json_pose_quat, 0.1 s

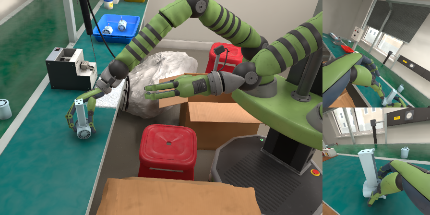R 856 -390 36, 42 45 -79, 80 -59 10, 48, tips 15 12 148, 23 75 145, 6 75 145. L 746 -141 293, 27 -86 -43, -96 -21 -20, 42, tips 15 -12 146, 23 -70 144, 6 -69 144. Camera 1215 375 749, -55 -58 -60, -74 67 4
{"right": {"position": [0.856, -0.390, 0.036], "rotation": [0.104, -0.837, -0.441, -0.307], "gripper": 0.048, "thumb": [0.015, 0.012, 0.148], "index": [0.023, 0.075, 0.145], "middle": [0.006, 0.075, 0.145]}, "left": {"position": [0.746, -0.141, 0.293], "rotation": [0.265, 0.625, -0.572, 0.462], "gripper": 0.042, "thumb": [0.015, -0.012, 0.146], "index": [0.023, -0.070, 0.144], "middle": [0.006, -0.069, 0.144]}}

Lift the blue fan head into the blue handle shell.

{"right": {"position": [0.855, -0.391, 0.027], "rotation": [0.103, -0.836, -0.441, -0.311], "gripper": 0.033, "thumb": [0.017, 0.039, 0.147], "index": [0.021, 0.051, 0.138], "middle": [0.006, 0.060, 0.139]}, "left": {"position": [0.746, -0.141, 0.292], "index": [0.023, -0.070, 0.143]}}
